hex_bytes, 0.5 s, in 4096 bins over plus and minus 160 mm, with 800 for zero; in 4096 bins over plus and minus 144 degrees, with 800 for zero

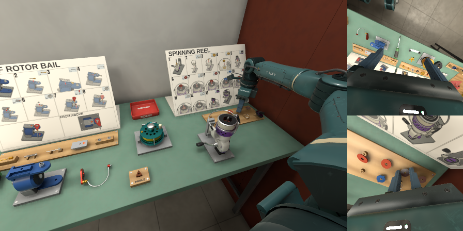R 321 416 586, 0 100 0, 54 1 84, 23. L -489 89 43, 0 100 0, -88 0 -48, 110. Base. Head -29 38. Camera 444, 0 62 79, 100 0 0

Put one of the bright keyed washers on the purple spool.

80353853F7FE7FF722E08800800800800800800000800800800800800
